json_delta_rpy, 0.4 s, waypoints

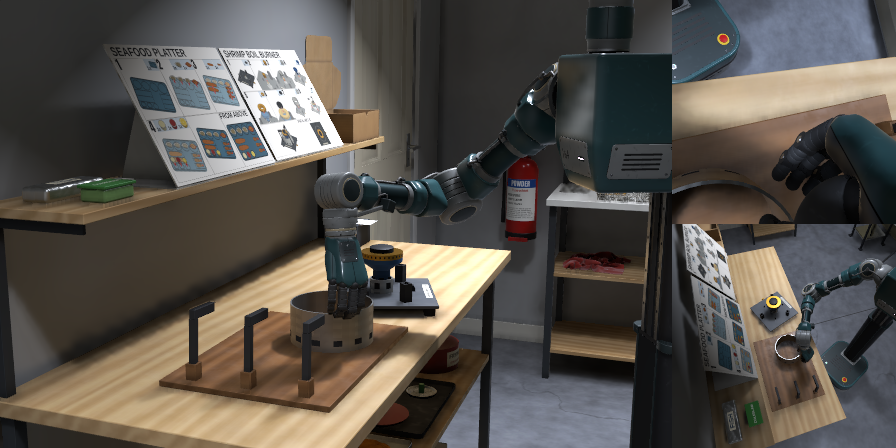R 476 -180 931, 15 -43 -89, -27 85 -46, 29, tips 15 25 124, 21 69 125, 4 69 125, -12 70 122, -27 72 109. Base. Camera 590 1384 1390, -6 -98 -19, -100 6 0

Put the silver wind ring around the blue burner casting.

{"arm": {"position": {"x": 1.9, "y": -0.1, "z": -10.2}, "rotation": {"roll": 0.1, "pitch": 0.0, "yaw": 0.0}, "grip": 0.31, "thumb": {"thumb_x": -0.1, "thumb_y": -1.4, "thumb_z": 0.1}, "index": {"index_x": 0.0, "index_y": 0.6, "index_z": 0.0}, "middle": {"middle_x": 0.0, "middle_y": -0.1, "middle_z": -0.1}, "ring": {"ring_x": 0.0, "ring_y": -0.1, "ring_z": 0.0}, "little": {"little_x": 0.2, "little_y": 0.7, "little_z": -0.1}}}
